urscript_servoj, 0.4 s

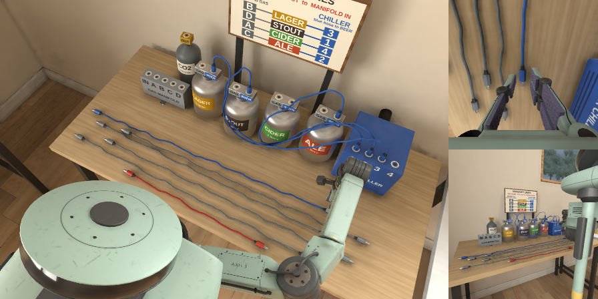R joints 86 109 -96 87 -71 85 -92, 646 -375 841, 0 0 -100, 100 3 0, 28. Torso joints 573. Base. Camera 65 -249 1950, 47 23 -85, 46 -89 1
servoj([1.4955, 1.8992, -1.6757, 1.5150, -1.2338, 1.4898, -1.6120])
rq_move(196)
set_torso([0.573])
set_base([0.000, 0.000, 0.0000])

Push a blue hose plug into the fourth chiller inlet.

servoj([1.4945, 1.8549, -1.7206, 1.5599, -1.2795, 1.4347, -1.5706])
set_base([0.000, 0.000, -0.0001])
